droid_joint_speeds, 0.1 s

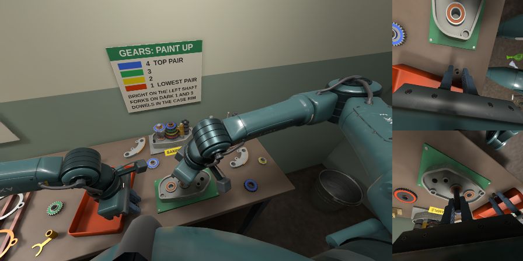R joints 83 39 -97 130 -119 71 -126, 362 -58 78, 26 24 -93, -67 74 0, 14. L joints 84 43 -107 123 -103 61 -11, 339 90 24, -2 -24 -97, -100 5 0, 22. Torso joints 352. Base. Camera 108 -22 497, 70 -20 -69, -27 -96 0

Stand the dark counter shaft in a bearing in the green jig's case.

[0.00, 0.01, 0.01, -0.01, 0.04, -0.01, -0.02, 0.76, 0.01, -0.03, -0.01, 0.00, -0.01, 0.04, -0.01, 1.00, 0.000, 0.000, 0.000, 0.00]
